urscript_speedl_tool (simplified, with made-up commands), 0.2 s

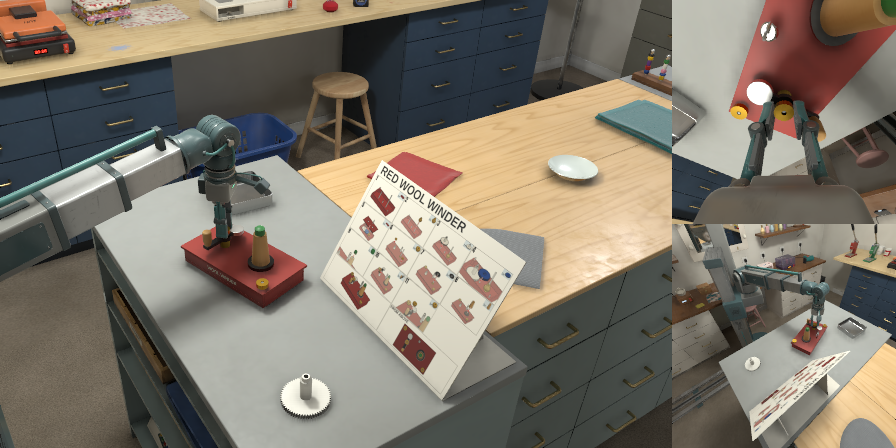R -220 891 1297, 0 100 0, -14 0 -99, 24. Base. Camera 986, 2 56 83, 100 -4 0

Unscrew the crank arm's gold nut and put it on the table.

speedl(in_tool([0.000, 0.000, 0.000, 0.00, 0.00, -2.23]), a=5)
rq_move(214)
set_base([0.000, 0.000, 0.00])
